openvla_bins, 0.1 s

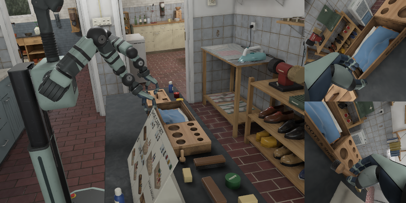R -14 54 1303, 7 100 5, 100 -7 -1, 10, tips 12 27 104, 17 49 105, 3 50 105, -10 44 102. L -7 -57 1546, -13 93 36, -98 -6 -19, 36, tips 13 -15 105, 18 -63 105, 4 -64 105, -11 -64 102. Base. Camera 728, -8 -92 -39

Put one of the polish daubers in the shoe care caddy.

128 128 128 128 128 128 0 128 128 128 128 128 128 128 128 128 128 128 128 128 128 128 128 128 128 115 128 128 128 128 128 128 128 128 128 128 128 128 145 136 128
